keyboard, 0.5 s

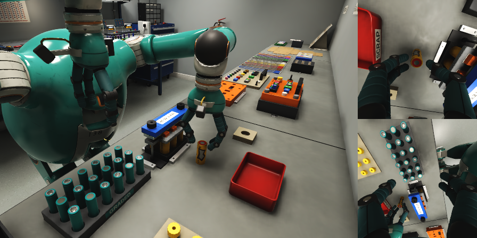R -157 192 393, 0 100 1, -69 0 72, 92, tips 0 -55 146, 12 54 146, -12 54 146. L 74 310 466, 0 100 0, -94 0 33, 35, tips 0 27 145, 12 -26 147, -12 -25 146. Base. Camera 383, 2 47 88, 100 -4 0

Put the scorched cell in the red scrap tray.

L> f6
